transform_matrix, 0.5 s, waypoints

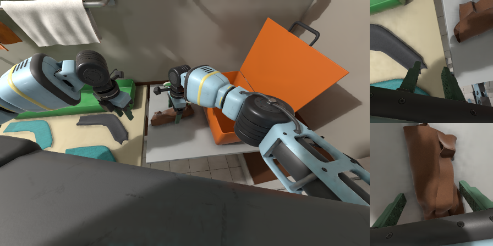R 542 128 814, -12 18 -98, 86 51 -1, 100. L 433 298 903, 0 -1 -100, -20 -98 1, 40. Base. Head 9 57. Camera 178 11 1309, 53 9 -84, 16 -99 0
right matrix: -0.491 0.863 -0.120 0.542 0.844 0.505 0.179 0.128 0.215 -0.013 -0.976 0.814; gripper: 0.100
left matrix: 0.979 -0.202 -0.001 0.433 -0.202 -0.979 -0.006 0.298 0.000 0.006 -1.000 0.903; gripper: 0.040
base: 0.000 0.000 0.000
head: 0.162 0.999

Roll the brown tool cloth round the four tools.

right matrix: -0.491 0.863 -0.119 0.543 0.845 0.505 0.178 0.128 0.214 -0.013 -0.977 0.800
head: 0.161 0.999
